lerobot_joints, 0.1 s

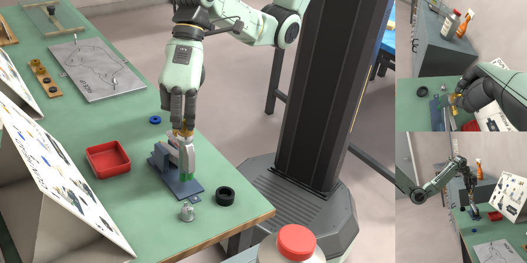R joints 7 25 98 20 -91 -28, 691 8 195, 0 0 -100, 89 45 0, 9, tips 20 41 148, 31 69 150, 8 69 149, -14 52 67. Torso joints 684. Base. Camera 1302 503 747, -64 -48 -60, -63 77 5
{"j1.pos": 7.2, "j2.pos": 25.4, "j3.pos": 98.2, "j4.pos": 19.7, "j5.pos": -91.4, "j6.pos": -28.0, "grip.pos": 8, "thumb_x.pos": 19.7, "thumb_y.pos": 40.7, "thumb_z.pos": 148.5, "index_x.pos": 31.2, "index_y.pos": 68.7, "index_z.pos": 150.1, "middle_x.pos": 7.7, "middle_y.pos": 69.5, "middle_z.pos": 149.4, "ring_x.pos": -14.3, "ring_y.pos": 51.5, "ring_z.pos": 67.5, "t1.pos": 683.8, "forward.pos": 0.0, "left.pos": 0.0, "turn_left.pos": 0.0}

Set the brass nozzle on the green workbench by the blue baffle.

{"j1.pos": 7.2, "j2.pos": 25.5, "j3.pos": 99.1, "j4.pos": 19.6, "j5.pos": -91.9, "j6.pos": -27.5, "grip.pos": 0, "thumb_x.pos": 20.2, "thumb_y.pos": 50.6, "thumb_z.pos": 145.9, "index_x.pos": 29.2, "index_y.pos": 60.1, "index_z.pos": 147.1, "middle_x.pos": 7.9, "middle_y.pos": 65.4, "middle_z.pos": 147.5, "ring_x.pos": -14.3, "ring_y.pos": 51.6, "ring_z.pos": 67.4, "t1.pos": 683.8, "forward.pos": -0.1, "left.pos": 0.0, "turn_left.pos": 0.0}
